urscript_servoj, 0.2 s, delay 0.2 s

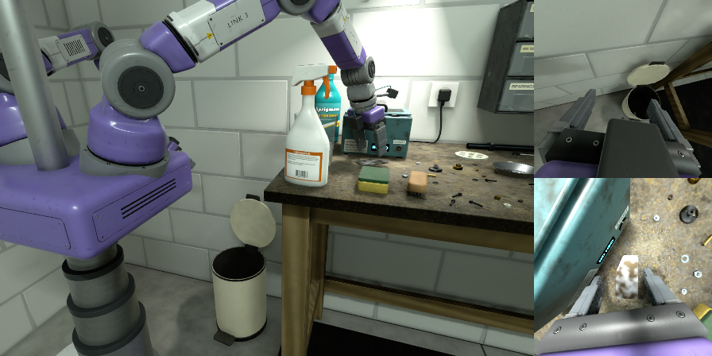R joints 42 39 3 77 -33 34 -152, 475 -582 944, 23 -25 -94, -73 -68 0, 70. L joints 2 64 -12 100 -30 -25 -1, 585 138 805, 62 -27 -74, -39 -92 0, 93. Torso joints 271. Camera -404 -553 1160, 89 30 -35, 31 -95 -1
servoj([0.7359, 0.6876, 0.0582, 1.3479, -0.5837, 0.5933, -2.6611]) # right
rq_move(65) # right
servoj([0.0393, 1.1186, -0.2028, 1.7380, -0.5312, -0.4410, -0.0258]) # left
rq_move(2) # left
set_torso([0.271])

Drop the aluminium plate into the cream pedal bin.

servoj([0.7365, 0.7056, 0.0516, 1.3465, -0.5906, 0.5746, -2.6530]) # right
